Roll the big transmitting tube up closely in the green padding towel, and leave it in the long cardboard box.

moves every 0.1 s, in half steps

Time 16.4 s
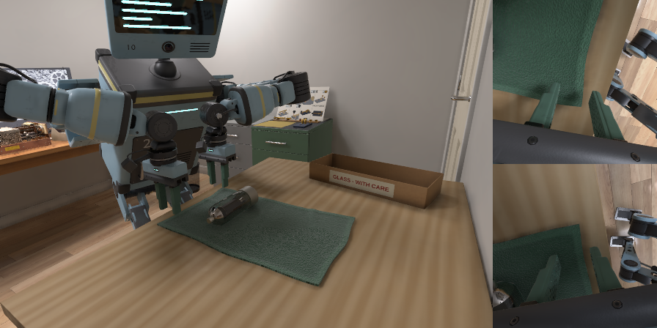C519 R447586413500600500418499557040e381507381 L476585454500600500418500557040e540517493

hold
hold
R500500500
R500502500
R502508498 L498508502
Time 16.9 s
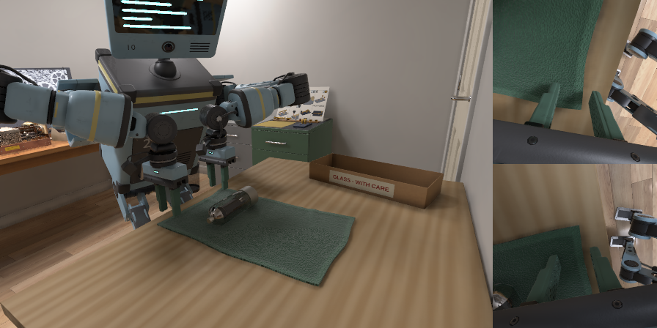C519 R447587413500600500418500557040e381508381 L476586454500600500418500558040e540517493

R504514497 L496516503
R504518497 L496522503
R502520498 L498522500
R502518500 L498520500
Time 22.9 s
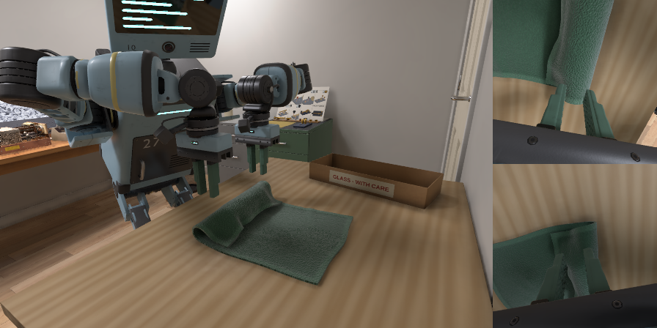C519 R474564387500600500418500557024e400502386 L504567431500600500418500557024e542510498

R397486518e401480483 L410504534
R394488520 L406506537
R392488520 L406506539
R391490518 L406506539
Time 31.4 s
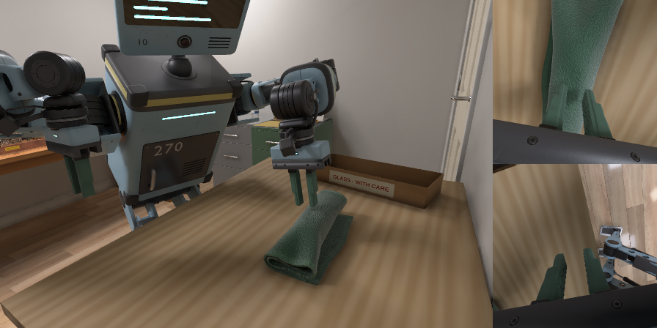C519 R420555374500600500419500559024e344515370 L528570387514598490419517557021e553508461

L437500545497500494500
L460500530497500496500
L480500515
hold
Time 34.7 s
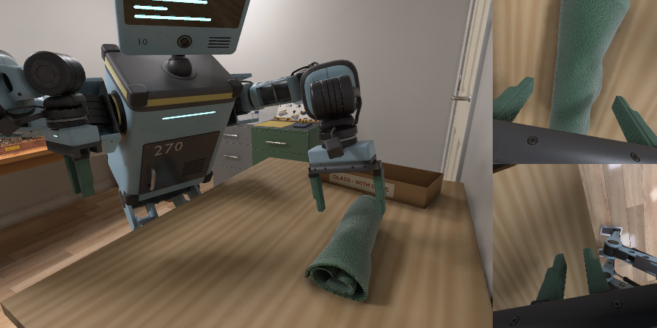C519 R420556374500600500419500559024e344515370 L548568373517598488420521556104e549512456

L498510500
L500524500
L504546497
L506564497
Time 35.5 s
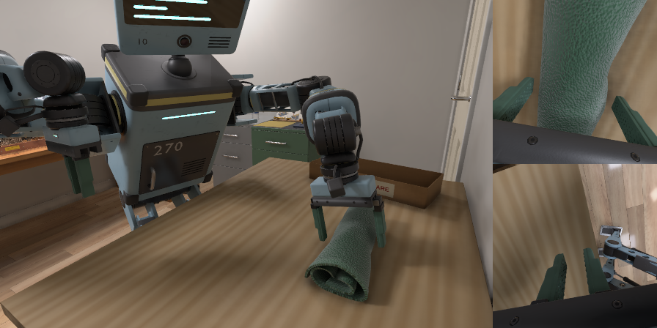C519 R420555374500600500419500559024e344515370 L550586372517598488420521556104e548521454

L502512498
L500504500
hold
L502498500500500500460
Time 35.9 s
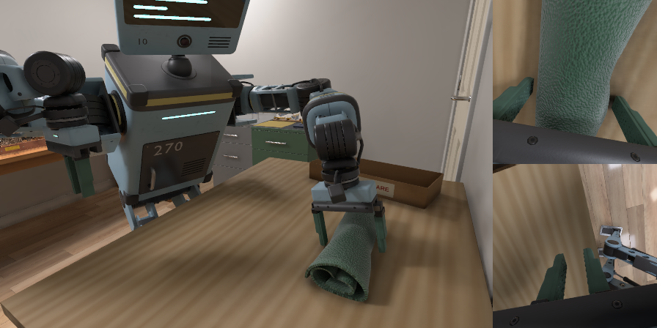C519 R420555374500600500419500559024e344515370 L550588372517598488420521556104e548522454

L500500500500500500460
L500500500500500500460
L500500500500500500468
hold
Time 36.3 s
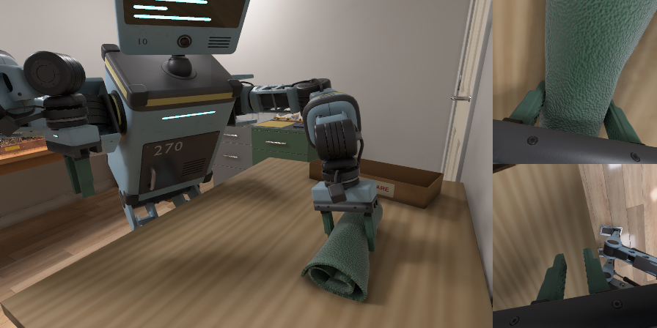C519 R420555374500600500419500559024e344515370 L550587372517598488420521556066e548522454

hold
hold
hold
hold
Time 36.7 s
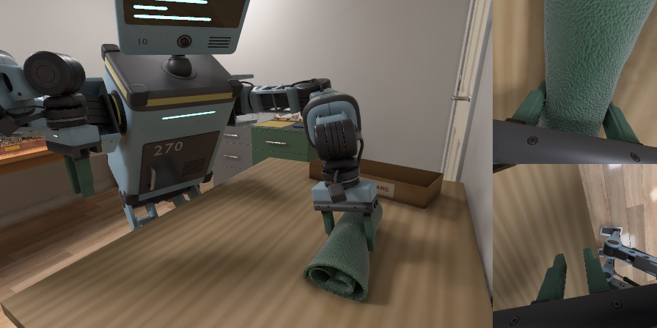C519 R420555374500600500419500559024e344515370 L550587372517598488420521556063e548522454

L500484500500496500500
L500462500500488502500
L500432502501478504500
L503412508501470504500
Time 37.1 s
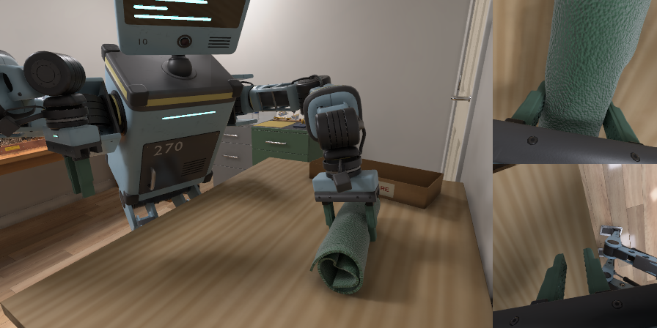C519 R420556374500600500419500559024e344515370 L550582372517598489416520551063e548519454

L509414519501468504500e506452511
L516434532501470504500e515460524
L525456551501470506500e532468540
L535472568501468506500
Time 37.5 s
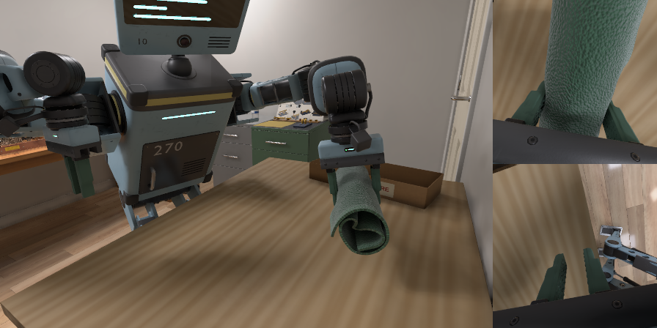C519 R419556374500600500419500559024e344515370 L552566377515598492407517531063e551510459

L543484583501466506500
L549494594501464506500
L552500600501464506500e554496590
L551502598501466506500e547496593
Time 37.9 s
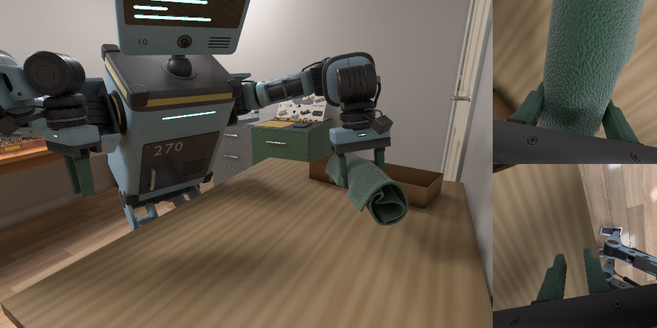C519 R420555374500600500419500559024e344515370 L562564395513599495401513506063e563508476

L551502598501466506500e540500591
L551502598501464506500e532498593
L551500598501464506500
L549500598501466506500
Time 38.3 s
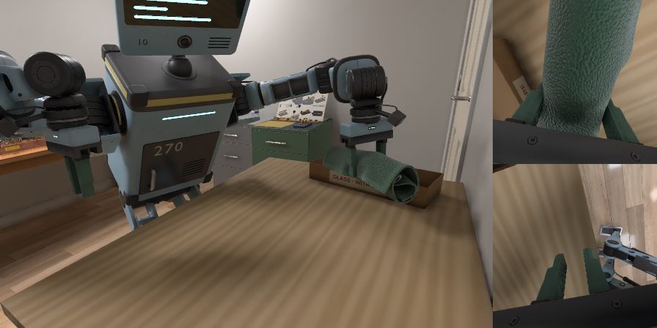C519 R419556374500600500419500559024e344516370 L575565419509600498403508477063e571508496

L549498598501466506500
L552502600501466506500
L551500598501466506500e505510586
L551500598501464506500e499506585
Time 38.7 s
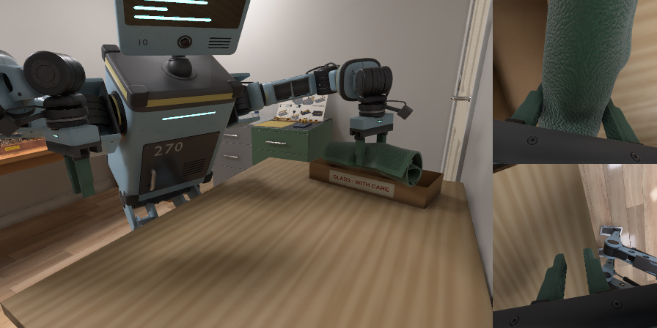C519 R420555374500600500419500559024e344515370 L586565440505600499411504454064e574511516

L549500594501466506500
L546502589501468506500
L535500568501476504500
L522498543500484502500
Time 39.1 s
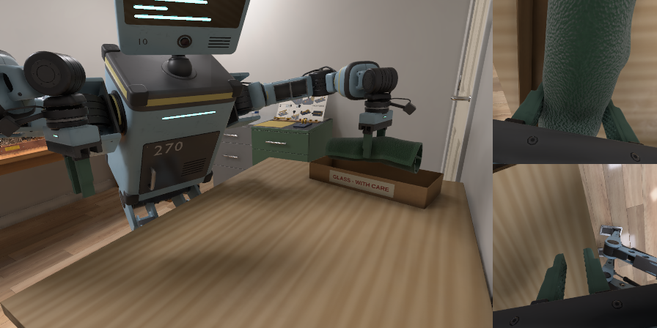C519 R420555374500600500419500559024e344515370 L595566458501600500424500435063e573514531

L511498519500492502500
L503498506
hold
hold
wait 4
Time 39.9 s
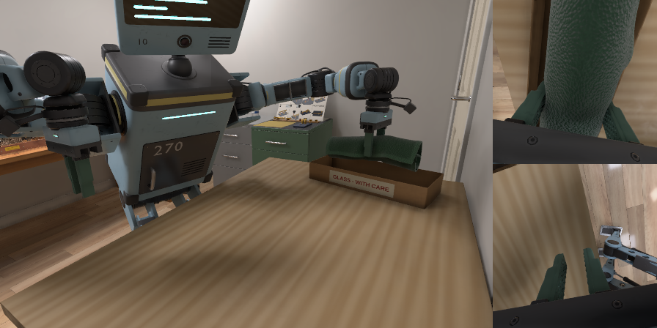C519 R420555374500600500419500559024e344515370 L596566461500600500426500432063e572515533

L502510502
L504524503
L505548505
L503566504
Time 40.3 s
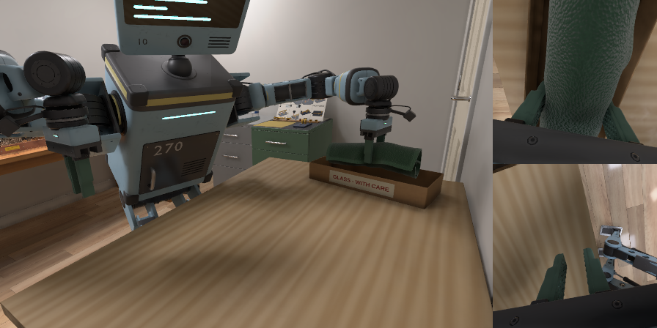C519 R420555374500600500419500559024e344515370 L597573462500600500426500432063e572517534

L502568502e502516498
L500558500e500508500
L498538498
L496524499
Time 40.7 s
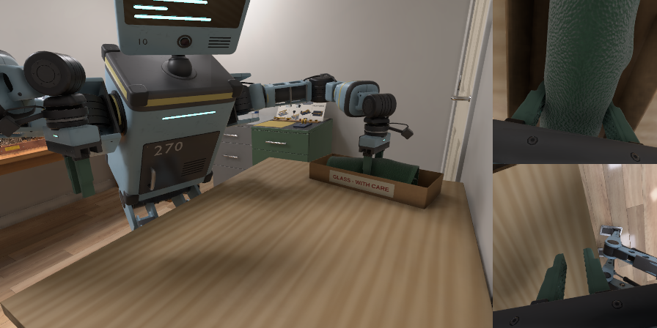C519 R420556374500600500419500559024e344515370 L597584462500600500426500432063e573520533

L496516497
L496516497
hold
hold
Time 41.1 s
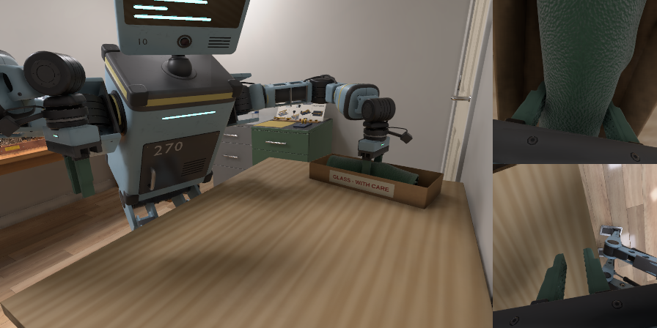C519 R420555374500600500419500559024e344515370 L597587461500600500426500432063e573520533

L498500500
hold
hold
L500502500500500500520
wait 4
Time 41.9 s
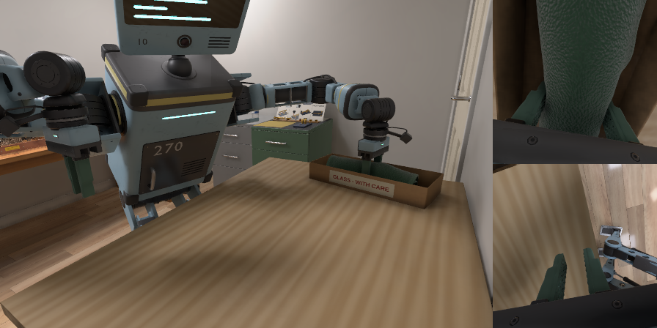C519 R420556374500600500419500559024e344515370 L596587461500600500426500432070e573520533

hold
hold
hold
L500496500
L500484500
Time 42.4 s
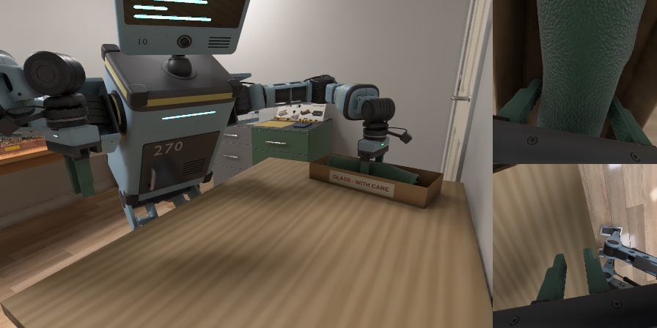C519 R420555374500600500419500559024e344515370 L596587461500600500426500432083e573520533

L500466498
L500438498
L500414500500500500521
L500402500e496468501
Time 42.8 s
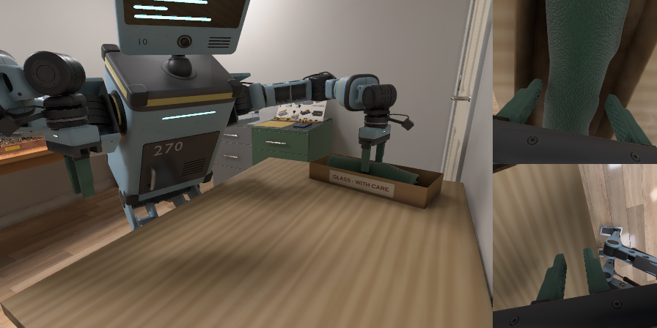C519 R420555374500600500419500559024e344515370 L596574461500600500426500432088e573518533

L500398500
L502400498
L502410500
L500434500
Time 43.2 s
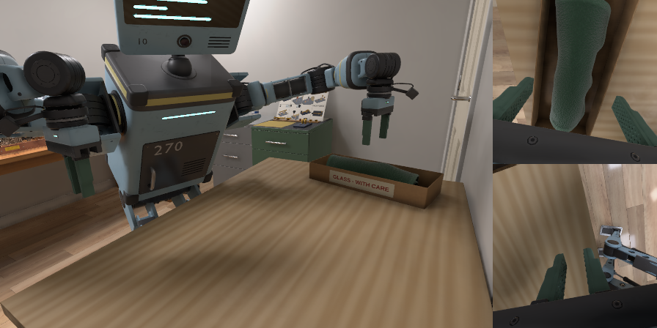C519 R420556374500600500419500559024e344515370 L596554461500600500426500432104e572511532

L500458500
L500482500
hold
hold
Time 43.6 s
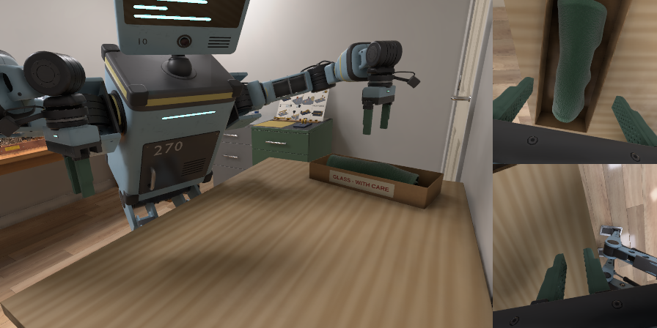C519 R420556374500600500419500559024e344515370 L596548461500600500426500433104e572510531

hold
hold
hold
hold
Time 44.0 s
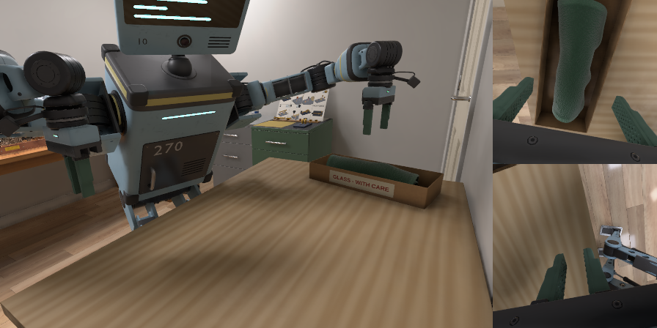C519 R420555374500600500419500559024e344515370 L596548461500600500426500432104e572510531

hold
hold
hold
hold
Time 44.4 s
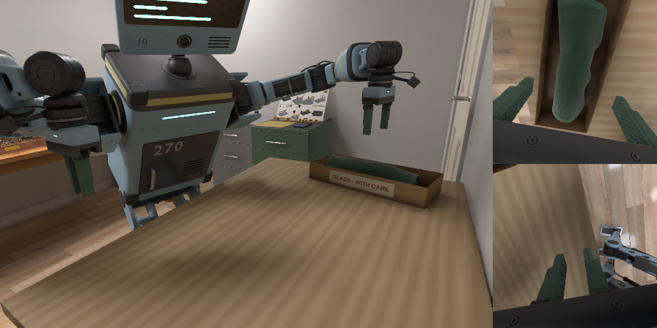C519 R420555374500600500419500559024e344515370 L596548461500600500426500432104e572510531

done
